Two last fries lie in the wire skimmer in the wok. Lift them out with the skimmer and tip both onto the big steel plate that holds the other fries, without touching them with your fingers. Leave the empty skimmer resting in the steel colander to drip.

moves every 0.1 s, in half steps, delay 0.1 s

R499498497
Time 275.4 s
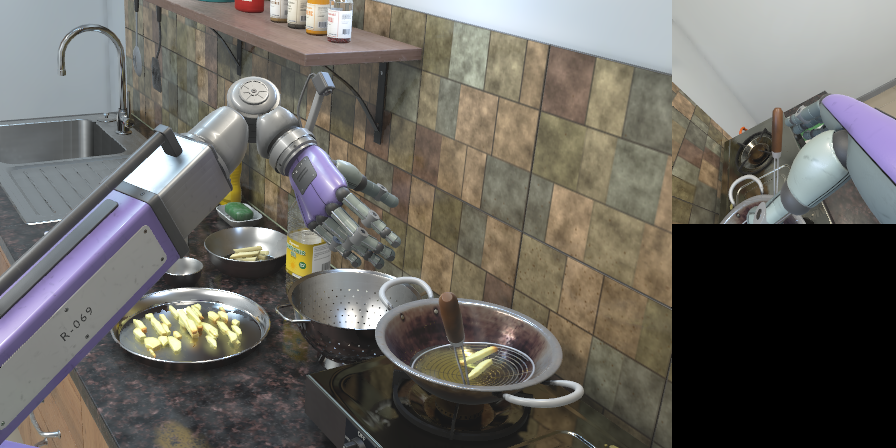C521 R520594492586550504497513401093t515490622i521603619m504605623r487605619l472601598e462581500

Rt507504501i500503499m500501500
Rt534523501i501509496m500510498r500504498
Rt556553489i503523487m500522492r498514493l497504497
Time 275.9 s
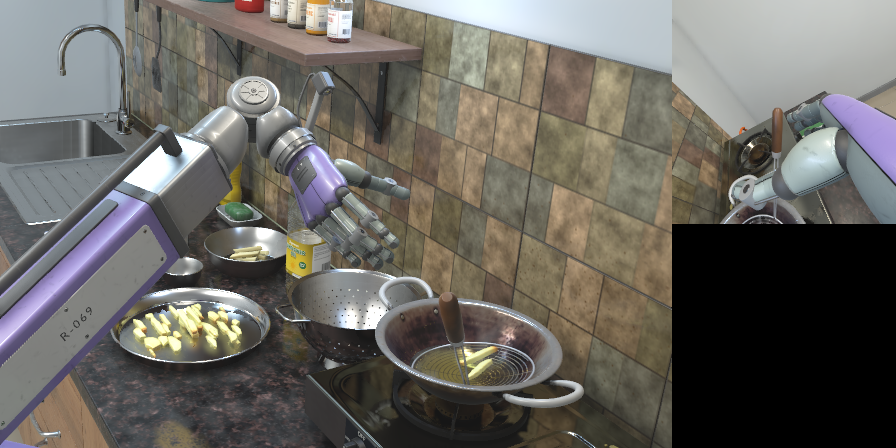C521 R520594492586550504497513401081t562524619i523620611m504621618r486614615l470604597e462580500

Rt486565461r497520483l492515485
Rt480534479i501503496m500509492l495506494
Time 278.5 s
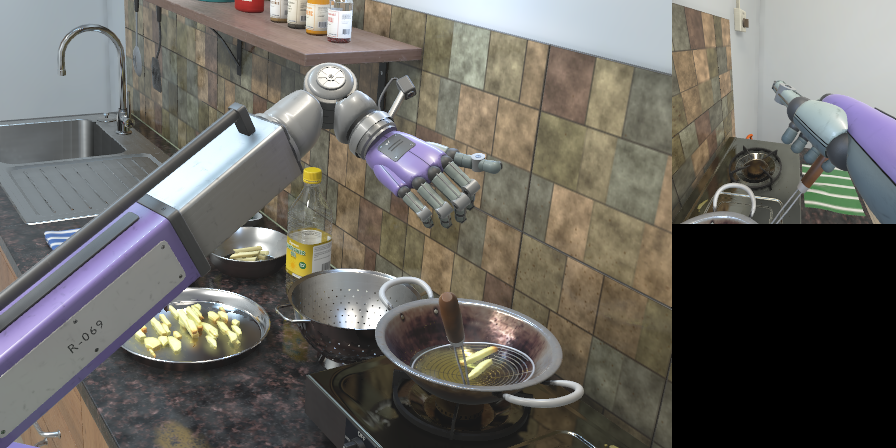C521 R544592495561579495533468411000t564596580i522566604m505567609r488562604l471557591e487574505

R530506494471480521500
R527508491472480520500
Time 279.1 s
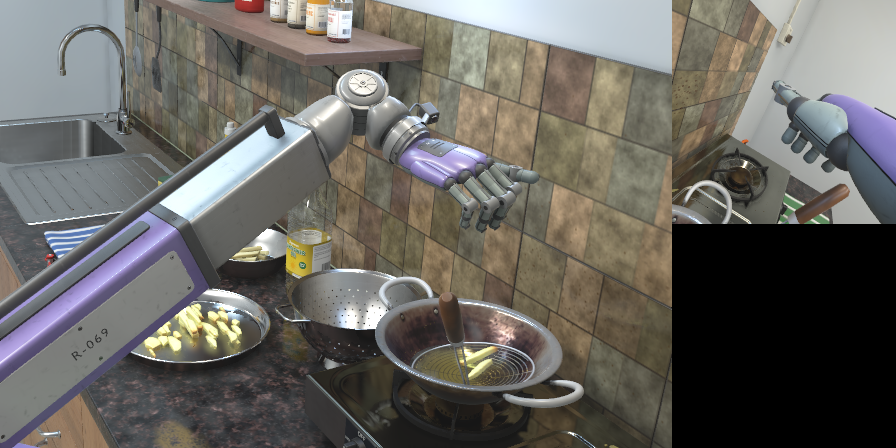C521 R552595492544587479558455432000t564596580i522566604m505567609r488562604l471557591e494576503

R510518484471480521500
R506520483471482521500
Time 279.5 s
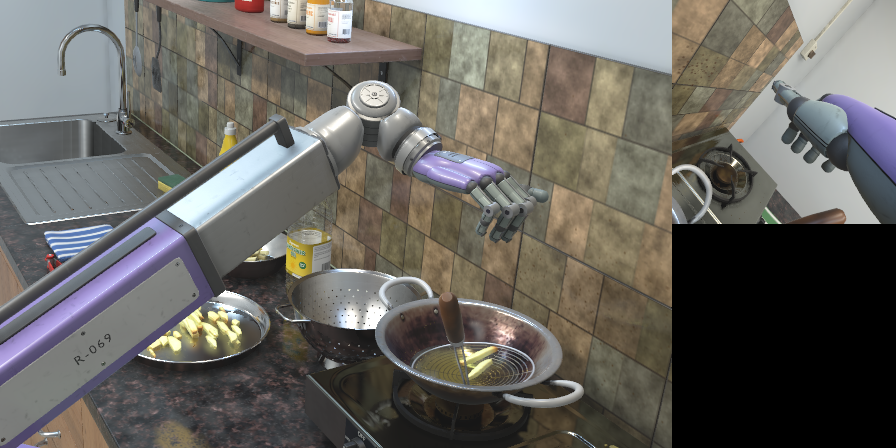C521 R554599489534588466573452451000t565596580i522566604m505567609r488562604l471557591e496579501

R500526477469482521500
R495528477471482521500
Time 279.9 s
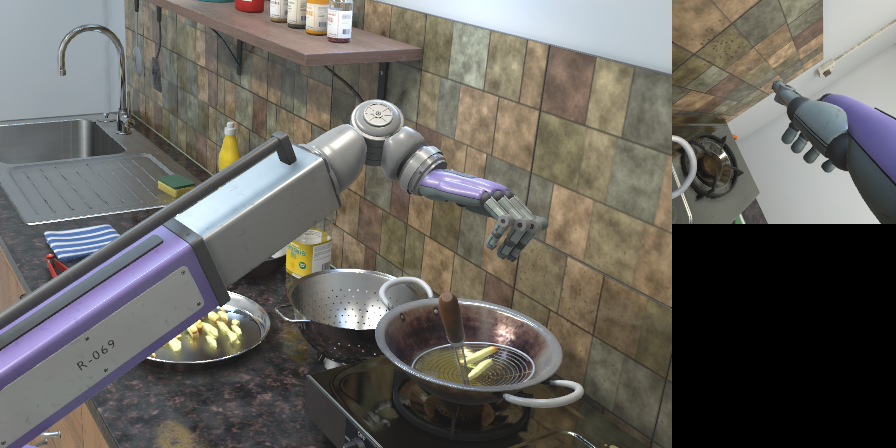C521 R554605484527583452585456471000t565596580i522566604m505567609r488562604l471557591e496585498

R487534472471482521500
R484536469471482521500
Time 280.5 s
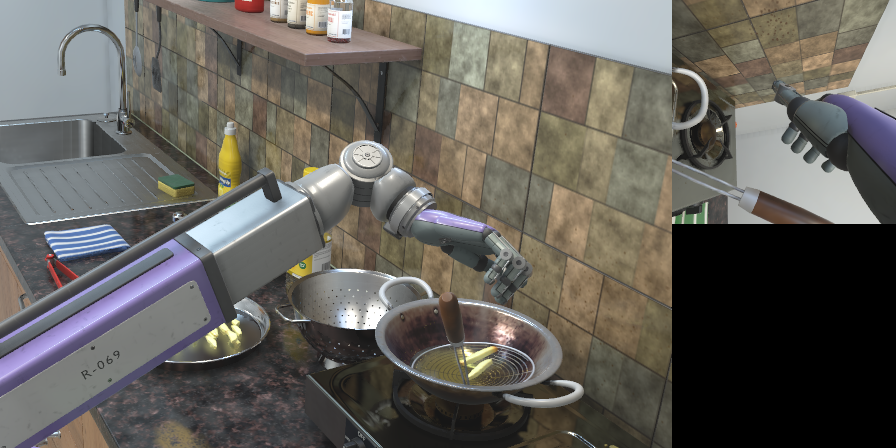C521 R549616475521571433596470498000t565596580i522566604m505567609r488562604l471557591e492595492

R490514486491494507500
R493506491494496504500
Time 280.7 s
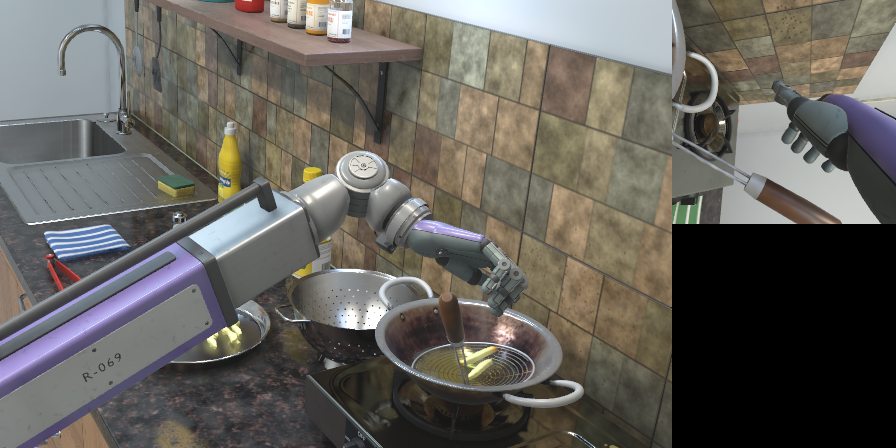C521 R548618473521568430597474503000t565596580i522566604m505567609r488562604l471557591e491597490

hold
R499498497500500500500
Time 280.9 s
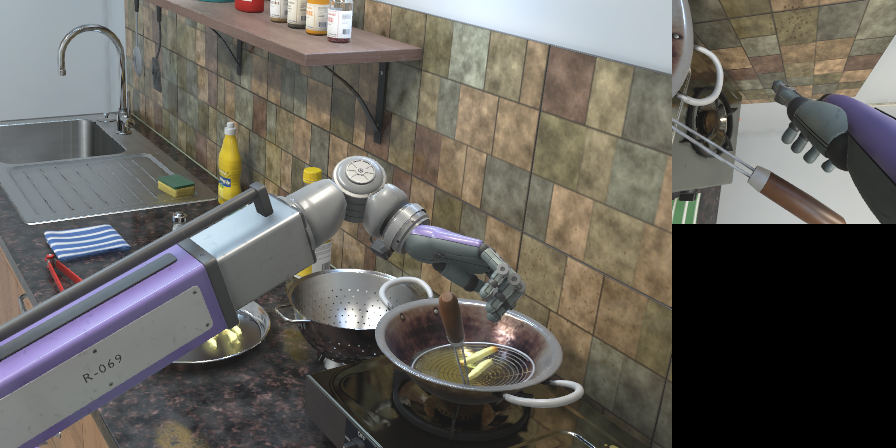C521 R548619473520567429597475504000t565596580i522566604m505567609r488562604l471557591e491597490

hold
hold
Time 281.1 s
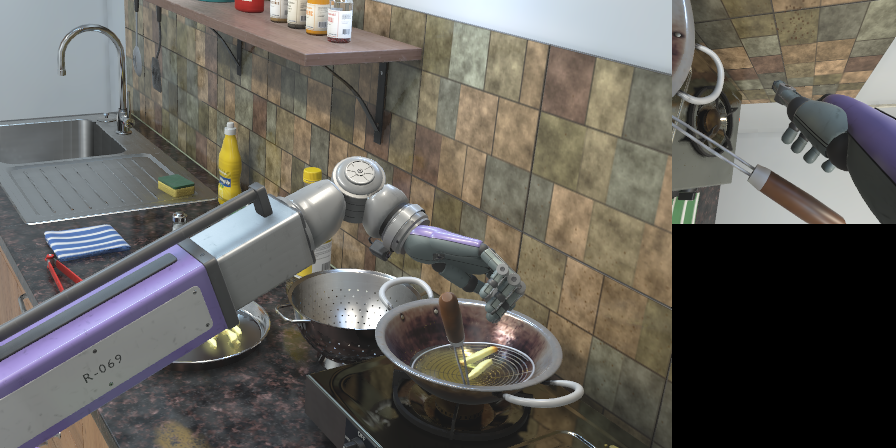C521 R548619473520568429597475504000t565596580i522566604m505567609r488562604l471557591e491597490

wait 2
R497498497
hold
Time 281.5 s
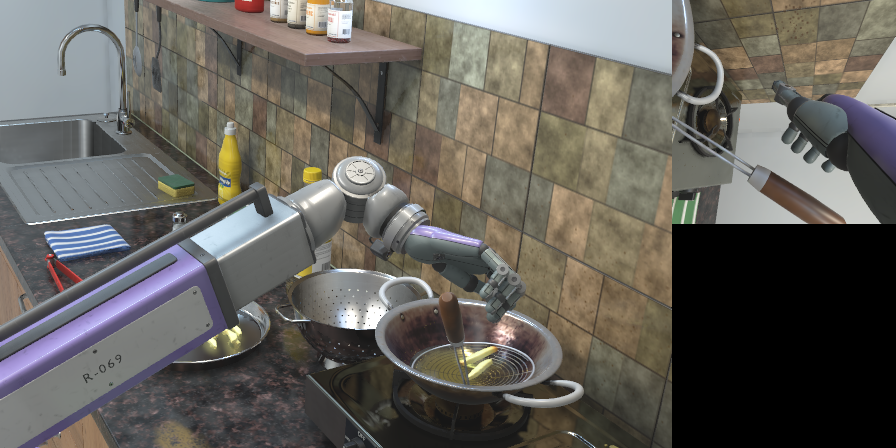C521 R548619473520568429597475504000t565596580i522566604m505567609r488562604l471557591e491597490

R497498497
hold
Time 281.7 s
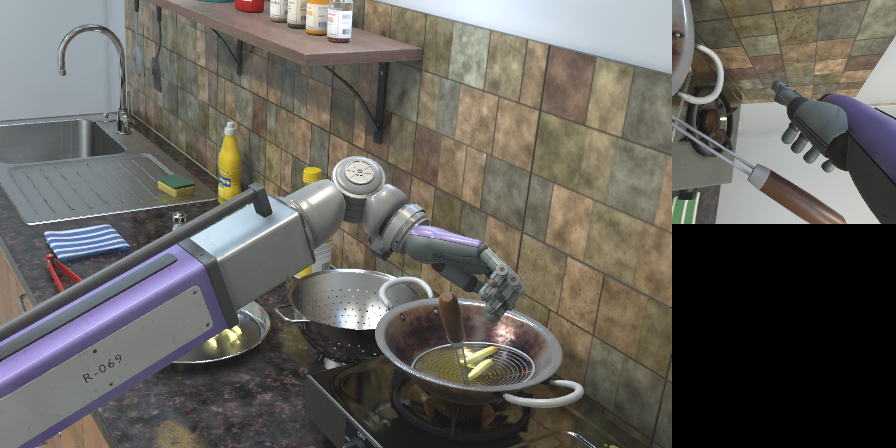C521 R547618472520568429597475504000t565596580i522566604m505567609r488562604l471557591e491597490

hold
R498502493
R496508488
R490518480
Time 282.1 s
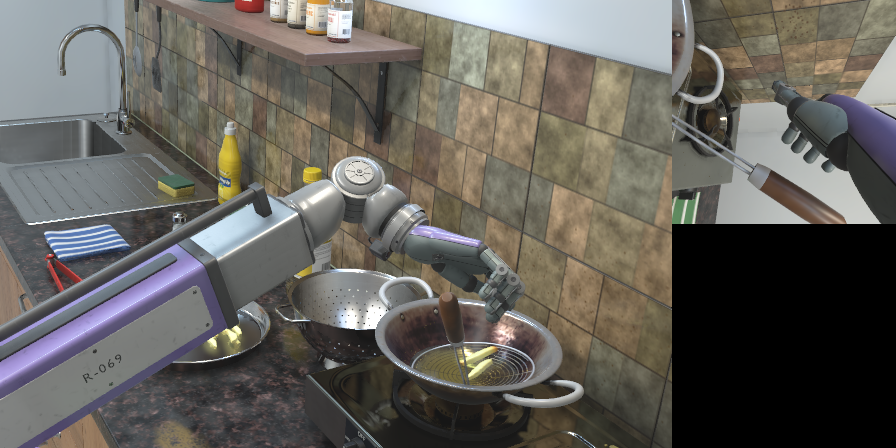C521 R547619472520568429597475504000t565596580i522566604m505567609r488562604l471557591e490598489

R488524474
R487528470
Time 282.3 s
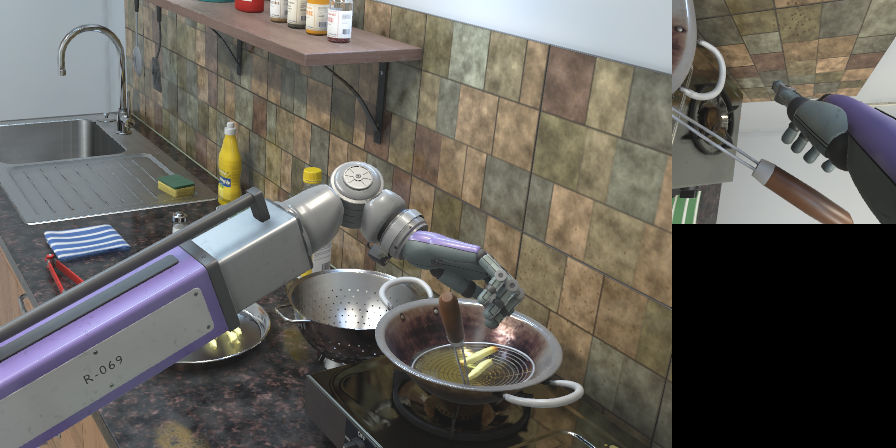C521 R546621470520568429597475504000t565596580i522566604m505567609r488562604l471557591e489600487

R486528469
R484524473
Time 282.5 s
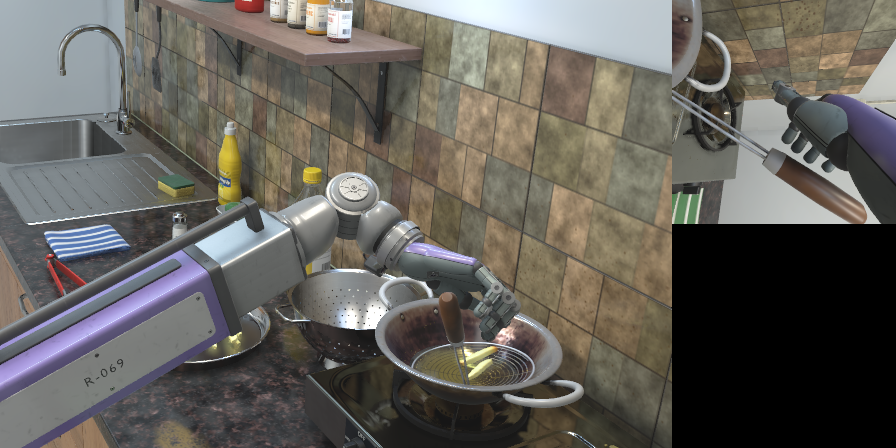C521 R545624467520568429597475504000t565596580i522566604m505567609r488562604l471557591e487603484

R484520479i499496497m500495497r501495497l500496498
R488514487i499489492m500487491r501488491l501490493
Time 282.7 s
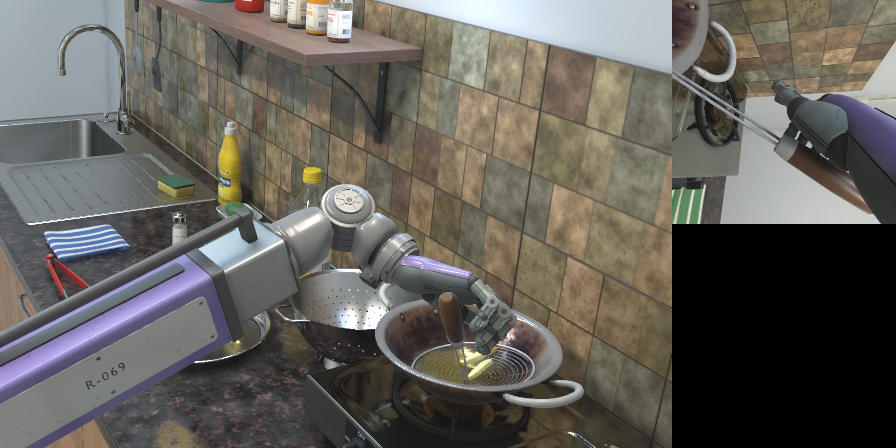C521 R544627465520568429597475504000t564596580i522565604m505567609r488562604l471557591e486605482

R491508490i499489492m500487491r501488491l501491493
R494504494i500488491m501487490r500488490l501491492
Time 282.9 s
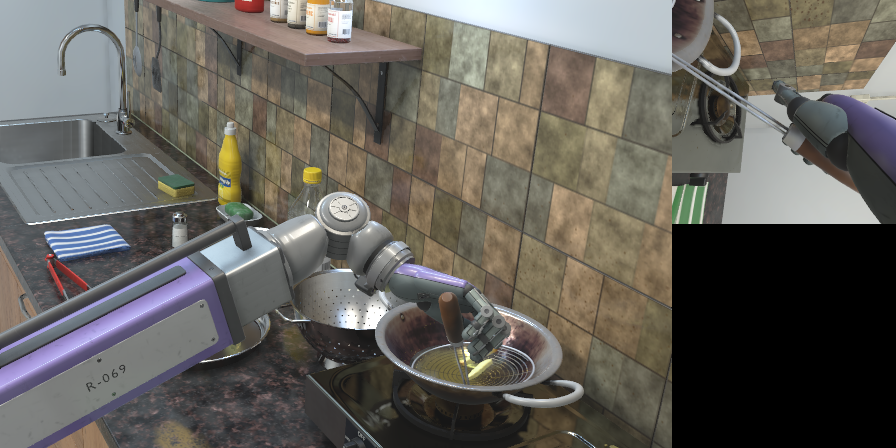C521 R543628464520568429597475504000t565596580i521558599m504558603r488554598l471550587e485606481

R496502494i500488489m501487488r500488488l501490491
Ri500488488m500487486r500488487l501490490
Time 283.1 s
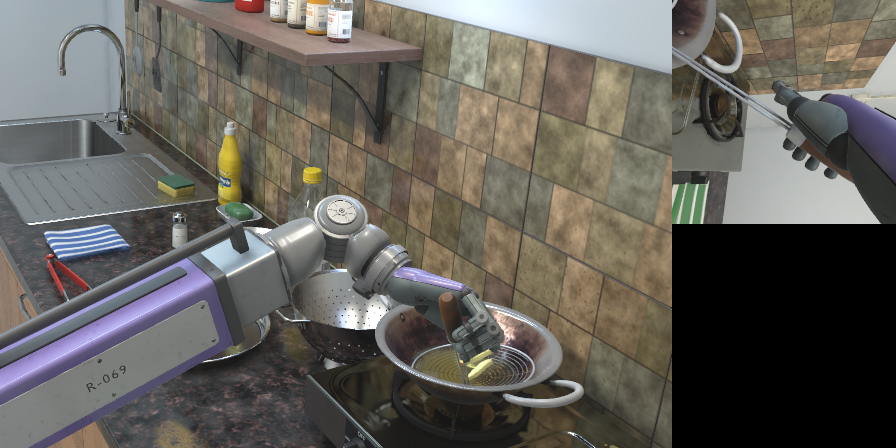C521 R542629463520568429597475504000t565596580i521551594m505551597r489547592l472545582e485606481

R499500497i500489487m500488485r501489486l501491488
R499500497i500501500m500501500r500501500l500501500
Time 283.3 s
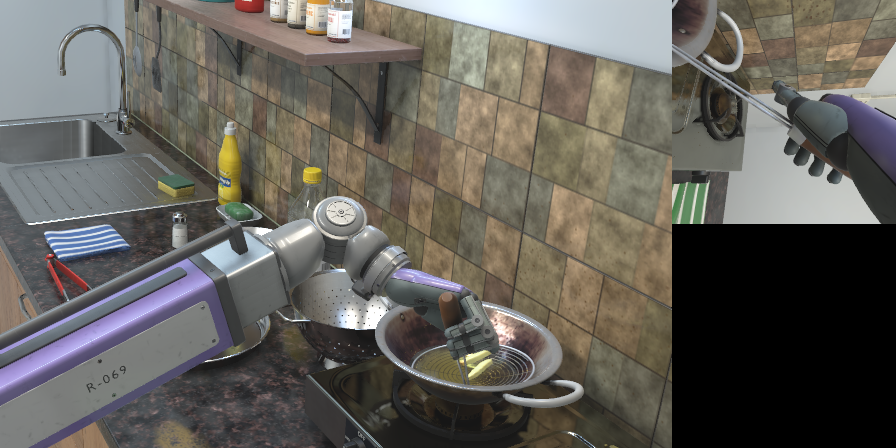C521 R542629463520568429597475504000t564596580i521543586m505542588r489539584l473538575e485606481

Rt498501500i500500499m500501500r500501500l500501500
Rt496502499i500500499m500500499r500500499l500501500
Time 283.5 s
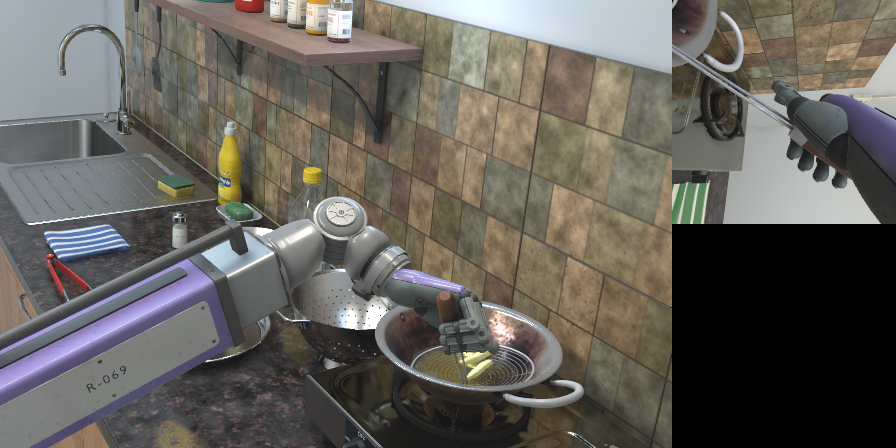C521 R542629463520568429597475504000t564596580i521542584m505541586r489538582l473538574e485606481

Ri500499498m500499498r500500498l500500499
Rt496502499i500499497m500499497r500499498l500500499
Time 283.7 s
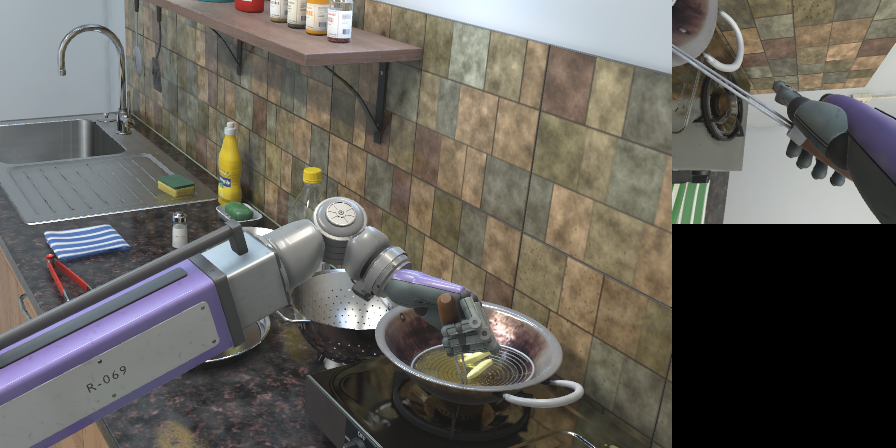C521 R542629463520568429597475504000t562597579i521542583m505540585r489538581l473538573e485606481

Rt495502499i500499497m500499497r500500498l500500499
Ri500499496m500498495r500499496l500499498
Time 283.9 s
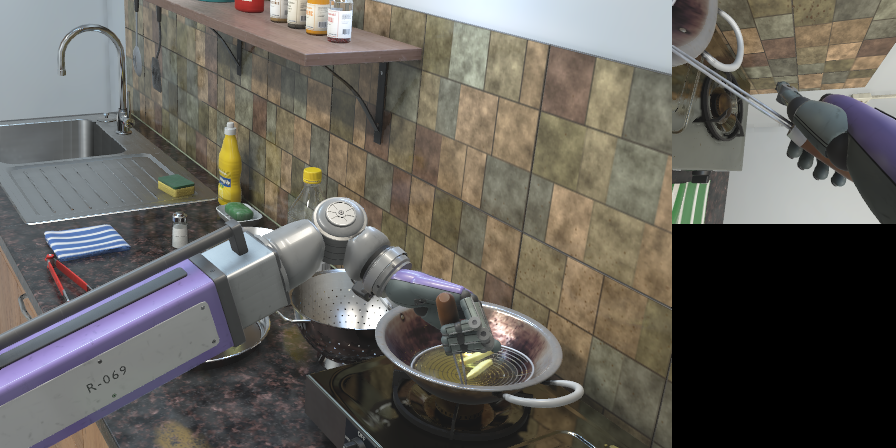C521 R542629463520568429597475504000t560598579i521541582m505540584r489538580l473538573e485606481

Rt496502499i500499497m500499497r500499497
Rt497501499m500499498
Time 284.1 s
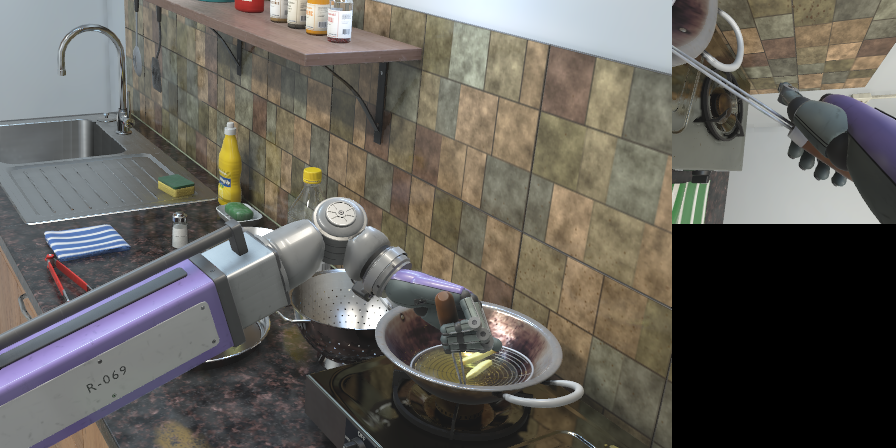C521 R542629463520568429597475504000t557599578i521541580m505539581r489537578l473538572e485606481

Ri500499498m500499498r500500498
Rr500500498l500500499
R501500498m500499498
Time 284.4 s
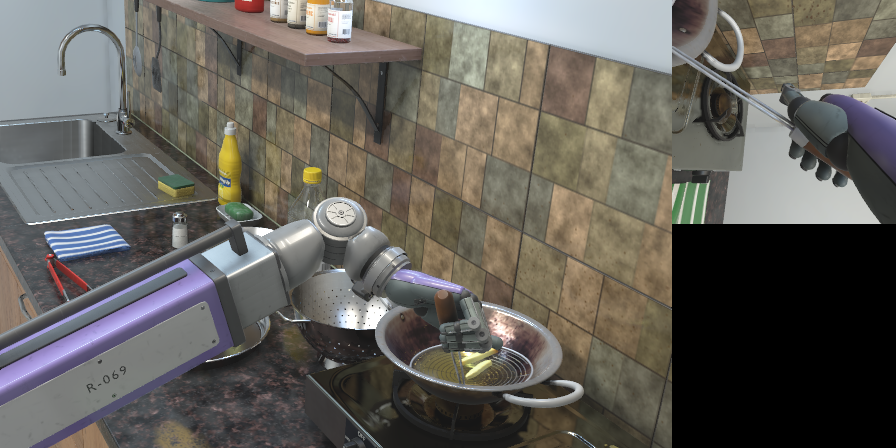C521 R542629463520568429597475504000t554600578i521540578m505538579r489537575l473537571e485606481

R501500496504500501500i500499498m500499498r500500498
R504502495505500504500m500499498l500500499
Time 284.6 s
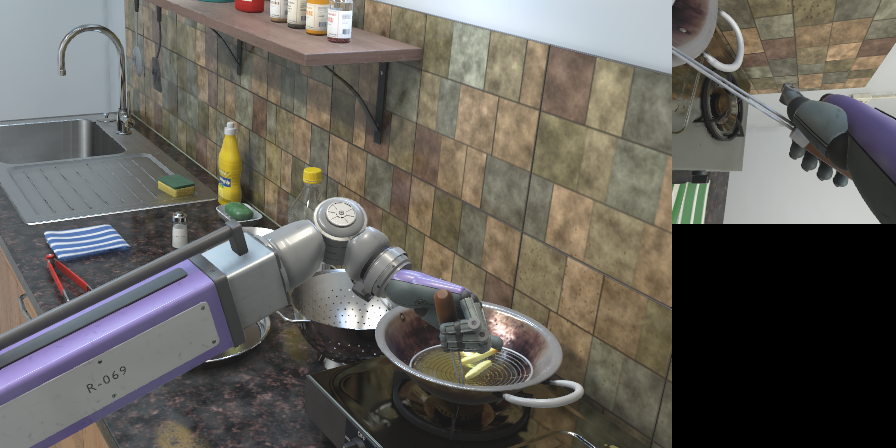C521 R543629463520568430597475504000t554600578i521540578m505537578r489537575l473537571e485606481

R506500494505500508500i500499498m500500498
R506496494507500511500i500499498m500500498r500500498
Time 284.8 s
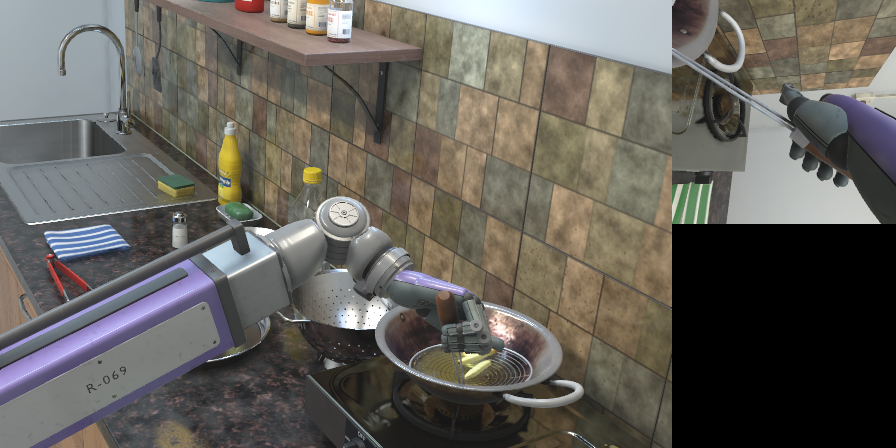C521 R543630463518570431597478504000t554600578i521539577m505537577r489537575l473538570e486605480

R506490494509500512500m500500498
R506476494509498512500l500500499
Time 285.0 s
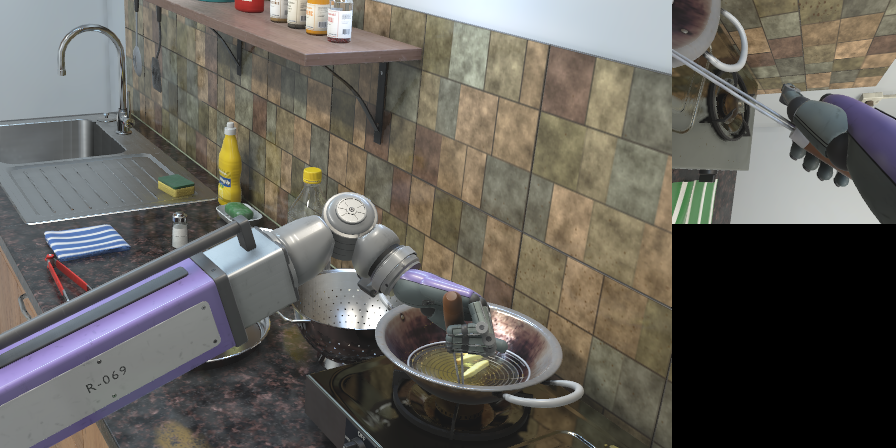C521 R544629462516572433598482503000t554600578i521539577m505537576r489536575l473538570e488603479

R511458493509496512500m500500498r500500498
R513442494507494509500i500500499m500501500r500501500l500500501
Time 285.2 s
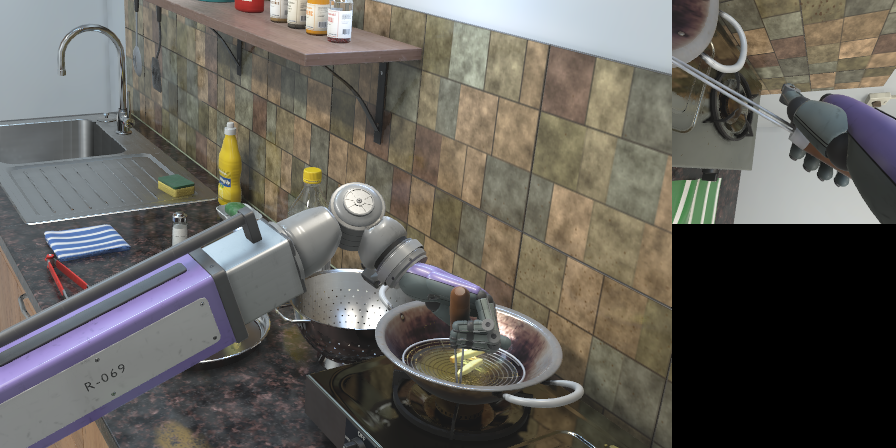C521 R545626462513574435599486504000t554600578i521539577m505537576r489536575l473538569e490598478

R513430494505494504500m500500499r500500499l499500500
R510428495502494501500
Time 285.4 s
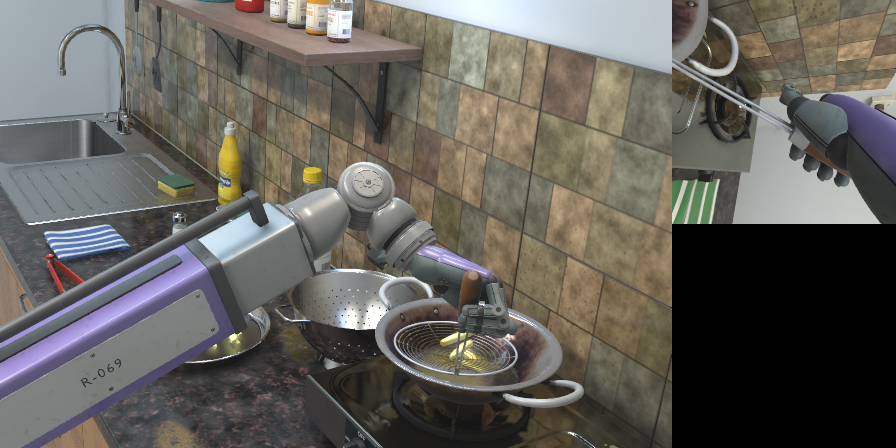C521 R546619462513576436599488506000t554600578i521539578m505537576r489537575l473537570e492592477

R510430495502494501500
R508442496i500500498m500500498
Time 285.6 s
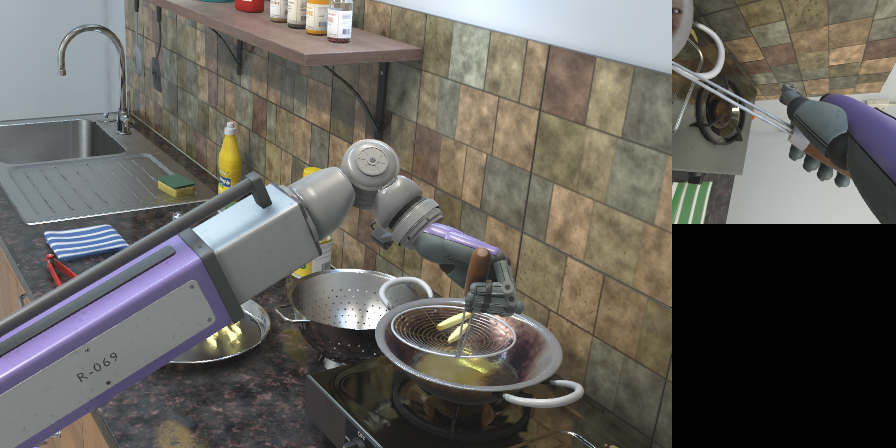C521 R548612461514576436599488508000t554600578i521539578m505537576r489536574l472537569e493586477

R505460498501498498500r500500498l501500500
R501478498501498498500i500499495m500499495r500499496l501500498
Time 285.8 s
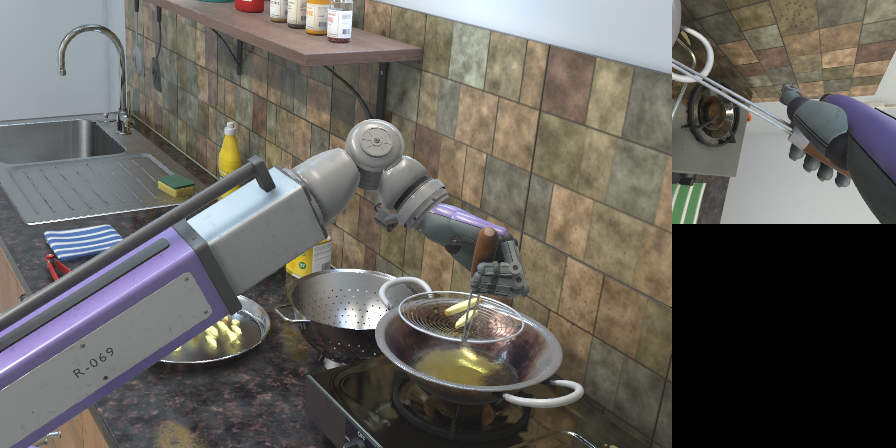C521 R548608461515576437599488509000t554600578i521539578m505536575r489536574l472538569e494582476

R499490497
hold
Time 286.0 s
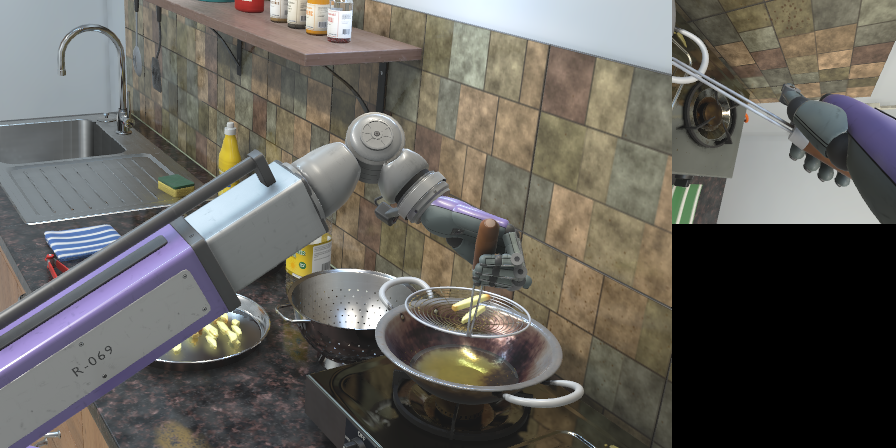C521 R548607461515576437599488509000t554600578i521538576m505535574r489535573l473537569e494581476

Ri500499496m500500495r500499496
Rl500499498
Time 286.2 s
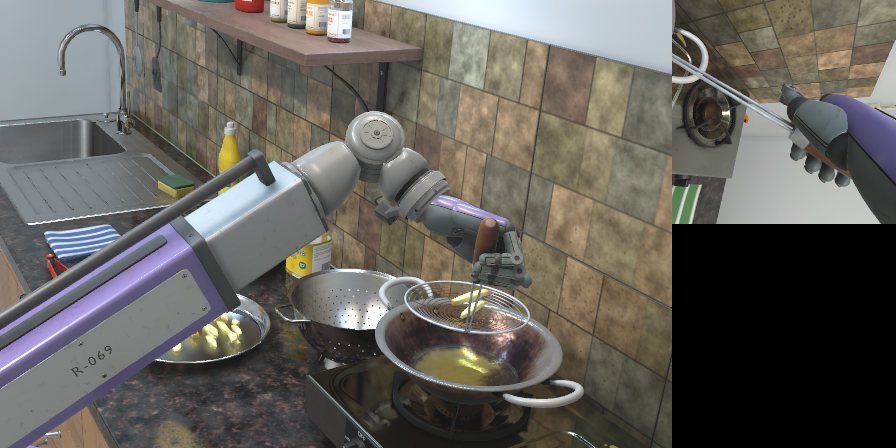C521 R548607461515576436599488509000t554600578i521538576m505535573r489534572l473537569e494581476

Ri500499496m500500495
Rr500500496
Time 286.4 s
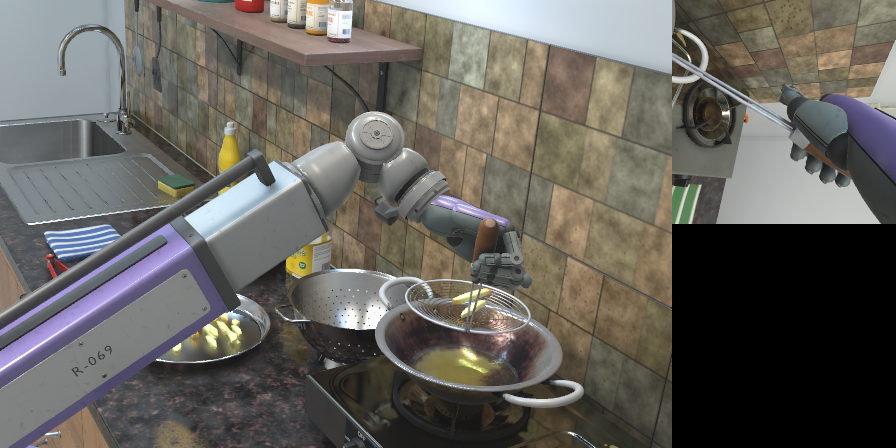C521 R548607461515576436599488509000t554600577i521537575m505534572r489533571l473536568e494581476

R498498499i500499496m500500495r500500496
R496496505503496499500l500500498
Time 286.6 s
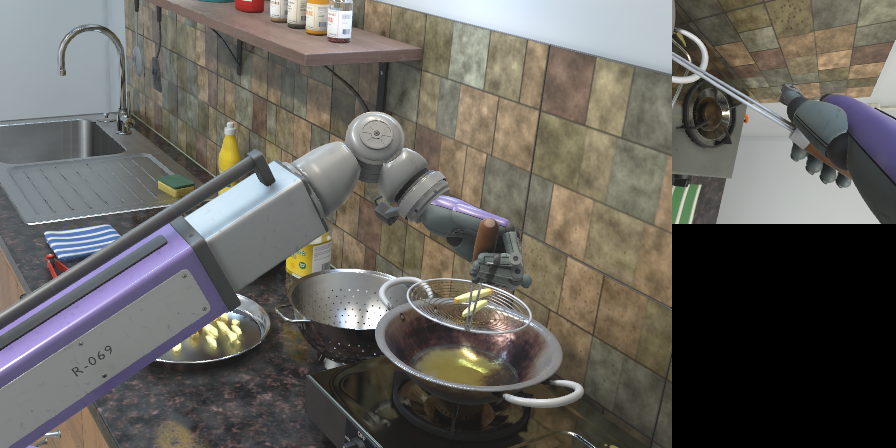C521 R548607461515576436599488509000t554600577i521537575m505533571r489533570l473536567e494581476

R492494512503492499500t502499501r500500496
R485492524501486498500t505498501i500499496m500500495
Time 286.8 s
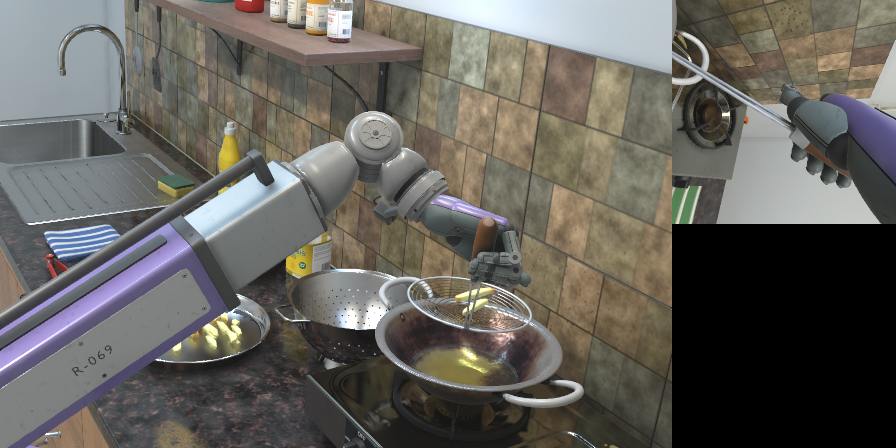C521 R548607463517576437598487512000t555600578i521537575m505533570r489532569l473536567e492581476

R478490539501480498500t508497502r500500496l500500498
R469488557501472496500t508497502
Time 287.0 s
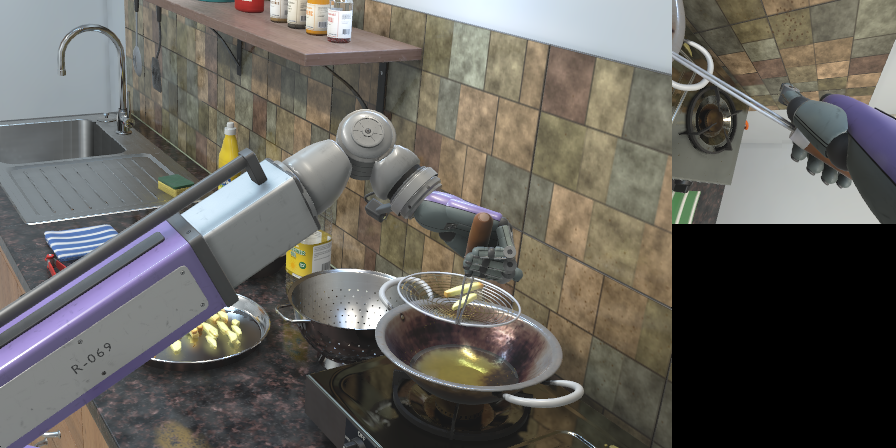C521 R546606466522575438597487518000t559598579i521536574m505532570r489532568l473536567e489581478

R464486572500466494500i500499496r500500496
R462490578500462494500m500500495l500500498
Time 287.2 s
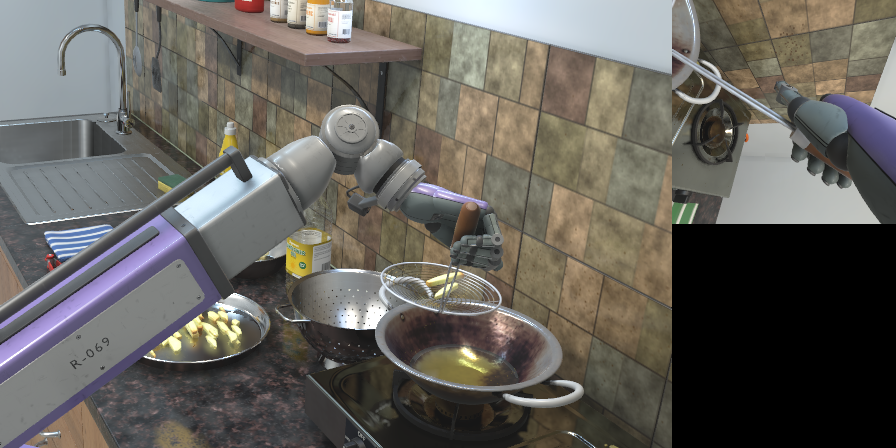C521 R543605474530574441594485529000t564596580i521536574m505532569r489531568l473536567e484581480

R460496581502460494500
R459502583501460496500i500500496r500500496
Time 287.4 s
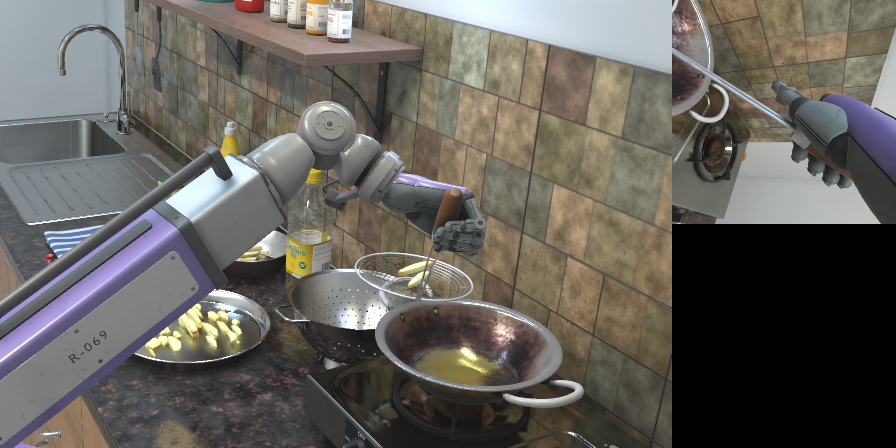C521 R540604482540573445589483542000t565596580i521536573m505532568r489531567l473535566e478582482

R457506584501460496500l500500498
R456514586501458496500m500500495
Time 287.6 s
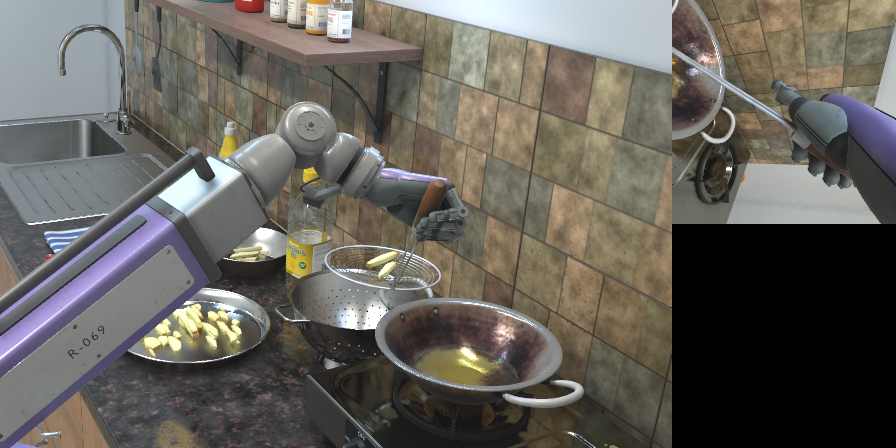C521 R536605491548572450582482554000t565596580i521536573m505532568r489530566l473535566e473583484

R456522586501458496500i501500496r499500496
R454534587503458497500l500500498
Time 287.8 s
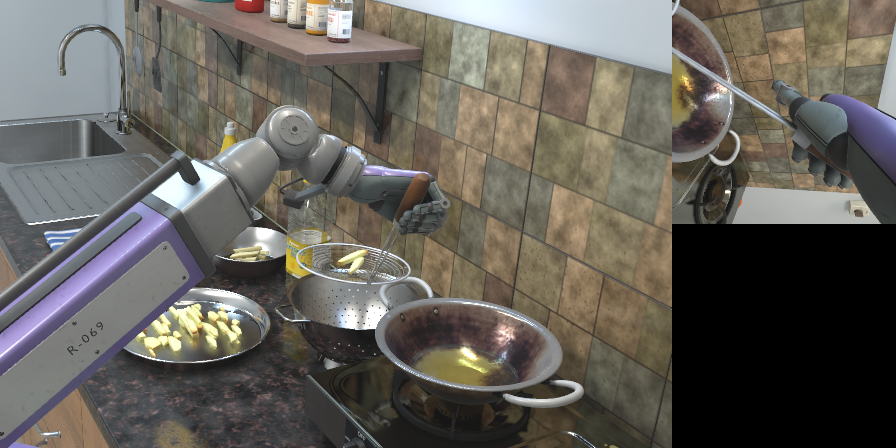C521 R532607500556571458574481565000t565596580i521536573m505531568r489530565l473535566e469586486

R451542589503460497500
R449548588503460497500r500500496
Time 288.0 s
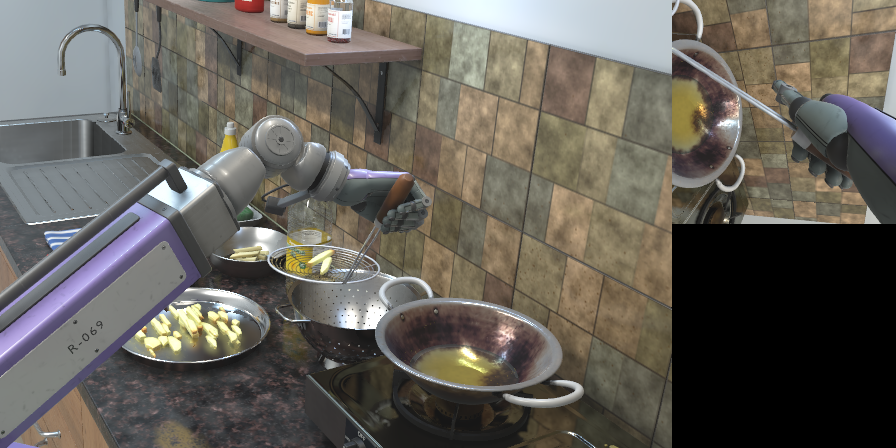C521 R527611510562571466564480575000t565596580i522535573m505531568r489530565l473535566e464590488

R449550588503460499500
R447552587502460501500l499500498
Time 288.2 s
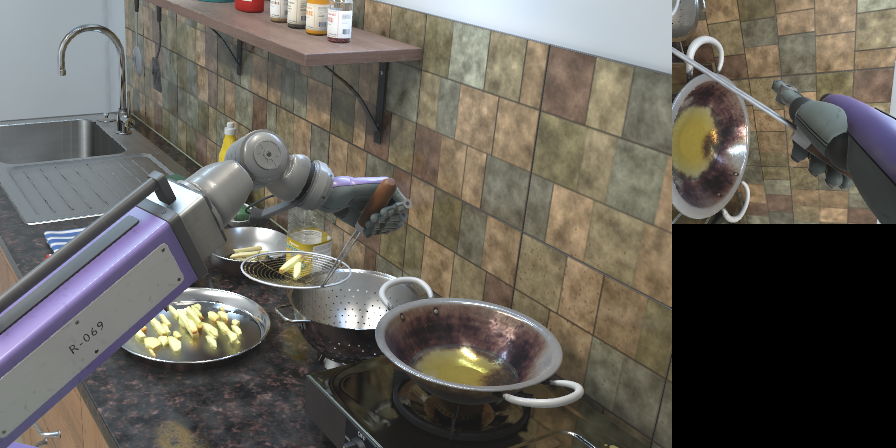C521 R522616519567570474553480583000t565596580i522535573m505531567r489529564l473535566e461595490

R445550589502462501500r500500496
R440548589500462500500
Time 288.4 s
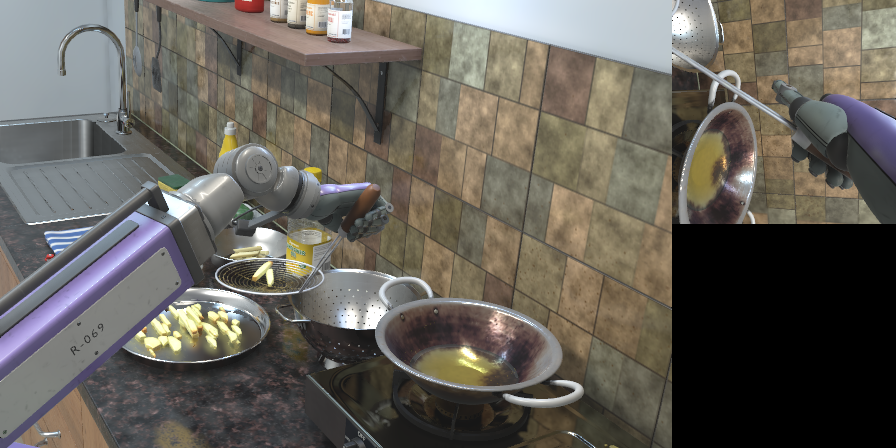C521 R517621529570569483541480589000t565596580i522535573m505531567r489529564l473535565e458599493

R441546587494466498500l500500498
R445544589487470495500m500500495
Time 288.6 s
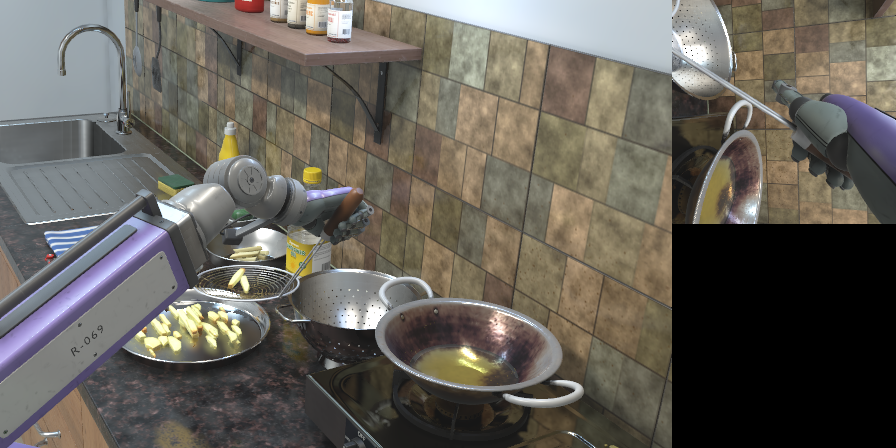C521 R511626538572568490530481593000t565596580i522535573m505531567r489529563l473534565e454603496

R449538588477476492500i500500496
R458526581469482491500l500500498
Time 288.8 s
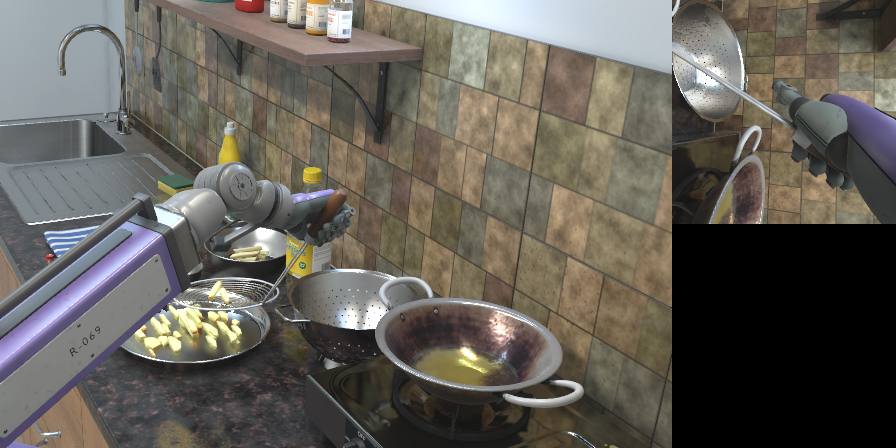C521 R506630547576565491522488597000t565596580i522535573m505531567r489529563l473534565e451606503

R466514571466490488500
R472500566464494487500
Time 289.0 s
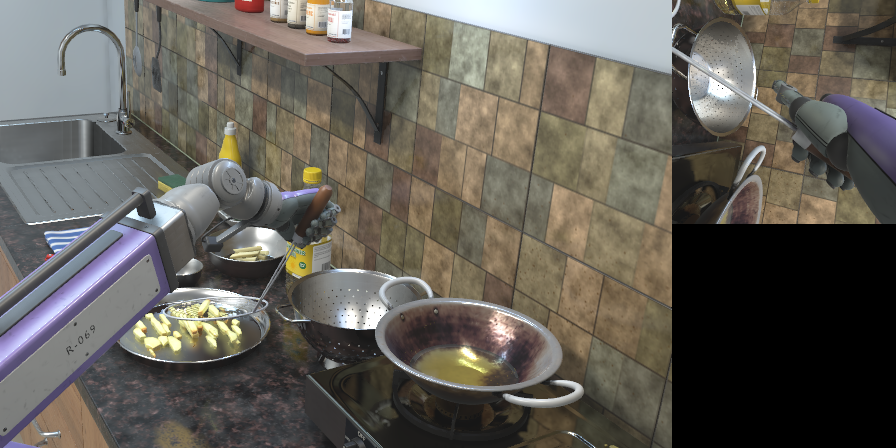C521 R503632554579560486518499598000t564596580i522535572m505531567r489529563l473534565e449606512

R474488567465498485500r500500496l500500498
R473474569465498485500
